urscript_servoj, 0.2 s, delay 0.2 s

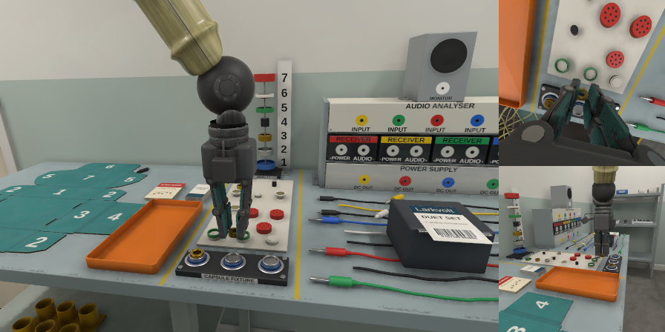R joints 132 4 -45 127 -112 32 107, 453 -551 61, 0 -1 -100, -45 -89 1, 18. Torso joints 614. Base. Camera 5 -450 316, 91 -27 -31, -29 -96 -3
servoj([2.3095, 0.0617, -0.7897, 2.2247, -1.9583, 0.5572, 1.8628])
rq_move(215)
set_torso([0.614])
set_base([0.000, 0.000, 0.0000])

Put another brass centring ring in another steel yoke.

servoj([2.3487, 0.1003, -0.7803, 2.2986, -1.9015, 0.4901, 1.7577])
rq_move(218)
set_torso([0.615])
set_base([0.000, 0.000, 0.0001])
